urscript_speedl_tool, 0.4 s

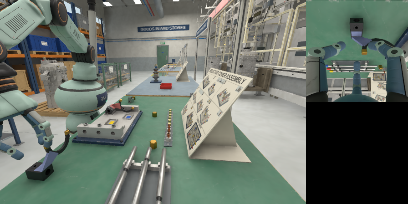R -319 219 333, 31 95 -4, 59 -16 79, 58, tips 0 -37 147, 32 18 147, -32 18 147. Base. Camera 1120, 0 29 96, 100 2 0

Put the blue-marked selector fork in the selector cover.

speedl(in_tool([0.032, -0.023, 0.127, 0.01, -0.02, 0.00]), a=5)
rq_move(148)
set_thumb([0.000, 0.000, 0.000])
set_index([0.000, 0.000, 0.000])
set_middle([0.000, 0.000, 0.000])
set_base([0.000, 0.000, 0.000])
